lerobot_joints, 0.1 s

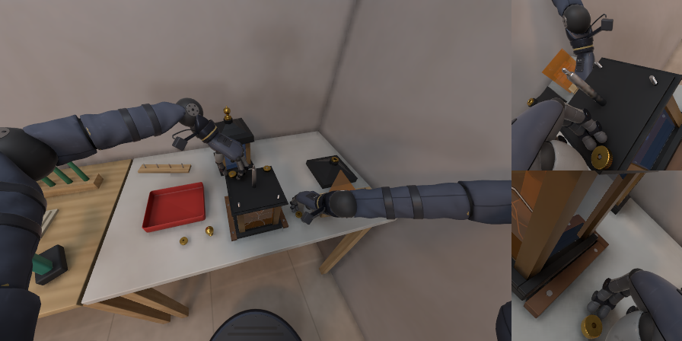R joints 90 53 -124 118 32 -37 72, 479 -164 15, 0 4 -100, 89 45 1, 34, tips 15 22 124, 24 71 125, 7 72 125, -10 40 66, -21 39 59. L joints 97 35 -100 85 128 -63 -61, 531 78 181, 0 0 -100, 20 98 0, 32, tips 15 -23 125, 24 -70 126, 6 -70 125, -10 -41 66, -21 -39 59. Torso joints 697. Base. Head 0 45. Camera 131 1 591, 71 0 -70, 0 -100 0
{"right_j1.pos": 89.9, "right_j2.pos": 52.5, "right_j3.pos": -123.7, "right_j4.pos": 117.9, "right_j5.pos": 31.5, "right_j6.pos": -37.4, "right_j7.pos": 71.8, "right_grip.pos": 35, "right_thumb_x.pos": 14.6, "right_thumb_y.pos": 22.5, "right_thumb_z.pos": 124.1, "right_index_x.pos": 24.2, "right_index_y.pos": 70.8, "right_index_z.pos": 125.3, "right_middle_x.pos": 6.6, "right_middle_y.pos": 71.6, "right_middle_z.pos": 125.2, "right_ring_x.pos": -9.8, "right_ring_y.pos": 40.1, "right_ring_z.pos": 65.9, "right_little_x.pos": -21.4, "right_little_y.pos": 39.5, "right_little_z.pos": 59.4, "left_j1.pos": 96.6, "left_j2.pos": 35.1, "left_j3.pos": -100.2, "left_j4.pos": 85.2, "left_j5.pos": 128.0, "left_j6.pos": -63.1, "left_j7.pos": -61.5, "left_grip.pos": 33, "left_thumb_x.pos": 14.5, "left_thumb_y.pos": -23.1, "left_thumb_z.pos": 124.5, "left_index_x.pos": 23.9, "left_index_y.pos": -70.0, "left_index_z.pos": 125.8, "left_middle_x.pos": 6.1, "left_middle_y.pos": -69.6, "left_middle_z.pos": 125.1, "left_ring_x.pos": -9.6, "left_ring_y.pos": -40.7, "left_ring_z.pos": 65.5, "left_little_x.pos": -21.2, "left_little_y.pos": -39.5, "left_little_z.pos": 59.3, "t1.pos": 696.5, "forward.pos": 0.0, "left.pos": 0.0, "turn_left.pos": 0.0, "pan.pos": 0.1, "tilt.pos": 44.8}

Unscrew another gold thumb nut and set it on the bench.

{"right_j1.pos": 90.5, "right_j2.pos": 52.7, "right_j3.pos": -123.9, "right_j4.pos": 118.2, "right_j5.pos": 32.1, "right_j6.pos": -37.5, "right_j7.pos": 71.5, "right_grip.pos": 35, "right_thumb_x.pos": 14.6, "right_thumb_y.pos": 22.5, "right_thumb_z.pos": 124.1, "right_index_x.pos": 24.2, "right_index_y.pos": 70.8, "right_index_z.pos": 125.3, "right_middle_x.pos": 6.6, "right_middle_y.pos": 71.7, "right_middle_z.pos": 125.1, "right_ring_x.pos": -9.8, "right_ring_y.pos": 40.2, "right_ring_z.pos": 66.1, "right_little_x.pos": -21.3, "right_little_y.pos": 39.5, "right_little_z.pos": 59.4, "left_j1.pos": 94.4, "left_j2.pos": 26.5, "left_j3.pos": -97.3, "left_j4.pos": 71.9, "left_j5.pos": 132.5, "left_j6.pos": -82.6, "left_j7.pos": -86.8, "left_grip.pos": 33, "left_thumb_x.pos": 14.7, "left_thumb_y.pos": -23.2, "left_thumb_z.pos": 124.5, "left_index_x.pos": 23.9, "left_index_y.pos": -70.0, "left_index_z.pos": 125.8, "left_middle_x.pos": 6.1, "left_middle_y.pos": -68.9, "left_middle_z.pos": 125.0, "left_ring_x.pos": -9.6, "left_ring_y.pos": -40.7, "left_ring_z.pos": 65.5, "left_little_x.pos": -21.4, "left_little_y.pos": -40.0, "left_little_z.pos": 58.6, "t1.pos": 693.5, "forward.pos": 0.0, "left.pos": 0.0, "turn_left.pos": 0.0, "pan.pos": 0.1, "tilt.pos": 44.9}
